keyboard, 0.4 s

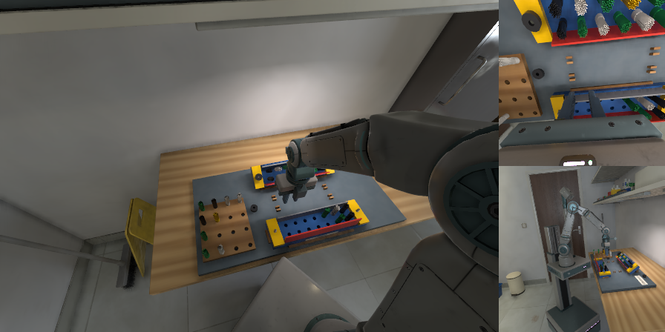R 137 550 316, 1 100 0, 97 -1 23, 25. Base. Head 40 50. Camera 672, 0 77 64, 100 0 0

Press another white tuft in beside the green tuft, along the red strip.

> a88 f6 w19
